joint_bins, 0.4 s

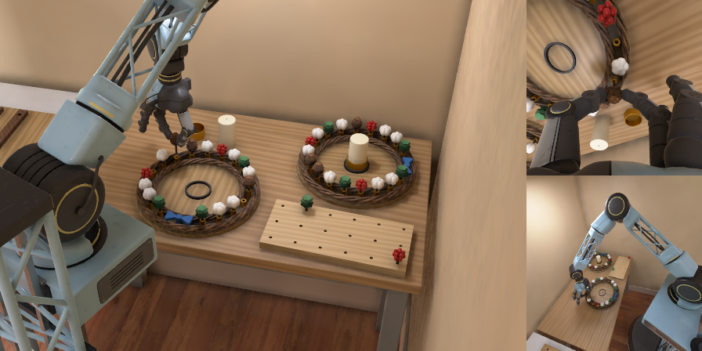R joints 4 55 38 104 -51 40 -20, 657 268 109, 0 0 -100, 12 99 0, 23, tips 0 -25 175, 30 95 176, 0 21 177, -30 95 176. Torso joints 623. Base. Camera -499 -821 1271, 63 44 -64, 57 -82 1

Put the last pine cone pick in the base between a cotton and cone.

126 131 125 127 126 125 130 14 128 128 128 128 128 128 128 128 128 128 128 128 128 128 128 128
